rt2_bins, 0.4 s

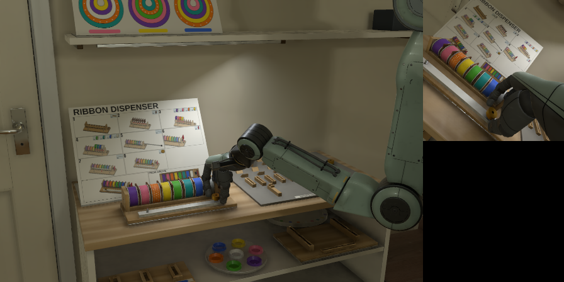R 567 105 45, 21 -5 -98, 95 -21 21, 12, tips 8 34 149, 33 77 150, 8 53 84, -13 50 75. Base. Camera -320 851 542, 74 -61 -28, -64 -77 0

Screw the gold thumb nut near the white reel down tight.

0 128 128 128 128 128 128 254 134 138 127 124 117 126 128 128 128 128 128 128 128 128 128
